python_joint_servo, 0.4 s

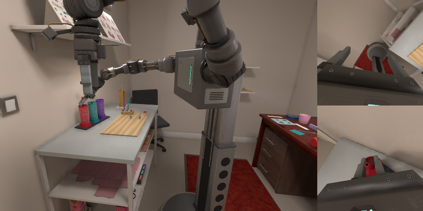R joints 86 44 -104 57 -32 7 92, 775 -441 1043, 64 19 -74, 28 -96 0, 24. L joints 138 28 -132 88 -77 41 139, 548 320 1300, 0 0 -100, 0 -100 0, 110. Torso joints 857. Base. Camera 461 806 1380, -21 -93 -28, -98 22 2
right.servo_j([1.500, 0.774, -1.809, 0.991, -0.562, 0.119, 1.612])
right.gripper.move(0.024)
left.servo_j([2.413, 0.495, -2.305, 1.544, -1.348, 0.723, 2.426])
left.gripper.move(0.110)
torso.move(0.857)
base.move(0.000, 0.000, 0.000)

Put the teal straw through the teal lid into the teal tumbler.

right.servo_j([1.649, 0.838, -1.756, 1.136, -0.748, 0.031, 1.689])
left.servo_j([2.414, 0.496, -2.305, 1.546, -1.349, 0.723, 2.427])
